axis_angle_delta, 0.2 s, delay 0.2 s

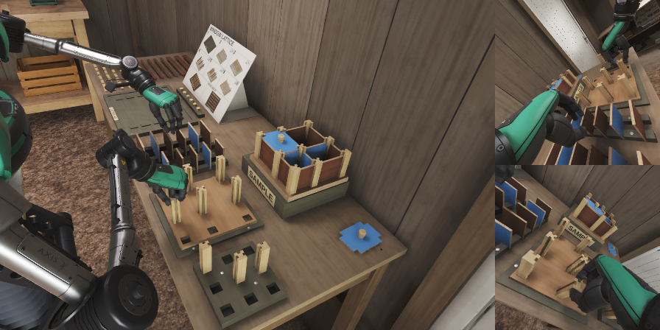R 362 -17 96, 3 0 -100, 100 -5 3, 4, tips 14 34 123, 16 61 125, 6 45 63, -10 42 56, -22 42 51. L 447 244 139, 16 -31 -94, -46 82 -35, 18, tips 15 -30 124, 24 -63 125, 6 -64 125, -10 -40 66, -21 -39 60. Base. Camera 190 -638 703, 42 67 -61, 87 -48 6

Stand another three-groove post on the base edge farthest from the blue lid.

right position: 0.0 0.0 0.0; gripper: 1.6; thumb: 0.1 -1.0 0.1; index: -0.1 0.9 0.0; middle: 0.0 -0.1 0.6; ring: 0.0 -0.2 0.8; little: 0.1 -0.3 0.7
left position: 0.0 0.0 0.0; gripper: 1.9; thumb: 0.0 0.0 0.0; index: 0.0 -0.1 0.0; ring: 0.0 0.0 0.0; little: -0.1 0.0 0.1
base: 0.0 0.0 0.0
